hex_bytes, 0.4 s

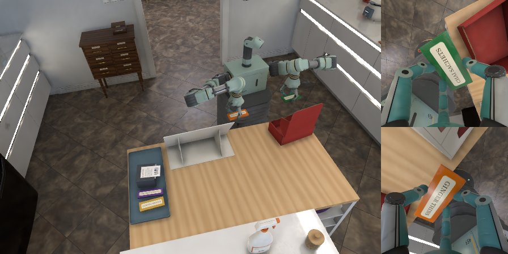R 201 1203 1264, 0 100 0, -30 0 95, 48, tips 0 -45 147, 19 17 144, -19 17 144. L 578 1195 1396, 0 100 0, 30 0 -95, 52, tips 0 47 147, 22 -17 144, -22 -17 144. Base. Camera 1370, -6 72 69, 100 8 0

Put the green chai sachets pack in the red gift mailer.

8028047FF800800800C4B8008008008008008008008008007FE7FC7FE800800800BDA800800800800800800800800800824A1B814
